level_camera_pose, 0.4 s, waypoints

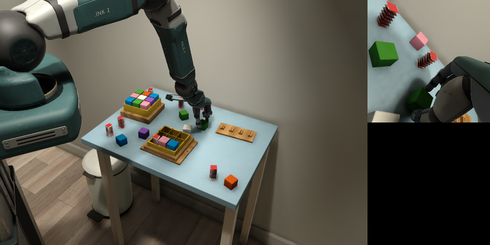R 91 713 989, 12 99 -8, 55 0 84, 25, tips 15 19 125, 15 75 126, 7 43 74. Base. Camera 743, 1 59 81, 100 -2 0
R523678497512599492555500584025t500500500i500500500m500500500 B500500500

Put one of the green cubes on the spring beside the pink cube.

R523678497512599492555500584014t500509500i500491500
